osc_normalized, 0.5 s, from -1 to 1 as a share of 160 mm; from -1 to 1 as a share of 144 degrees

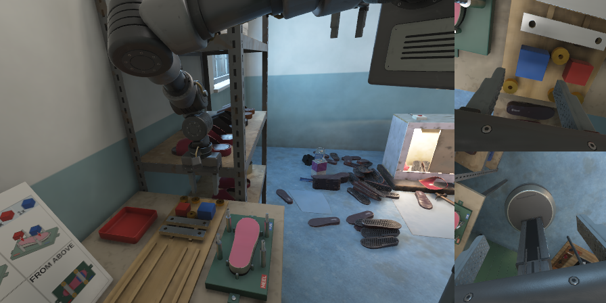R 378 -89 537, 0 0 -100, 0 -100 0, 110. L 437 419 110, 0 0 -100, 68 73 0, 61. Base. Camera -137 632 488, 82 -43 -38, -48 -87 -6

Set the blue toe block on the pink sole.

[0.000, 0.000, 0.000, 0.000, 0.000, 0.000, -1.00, 0.025, 0.005, -0.026, 0.000, 0.000, 0.000, -0.11, 0.000, 0.000, 0.000]
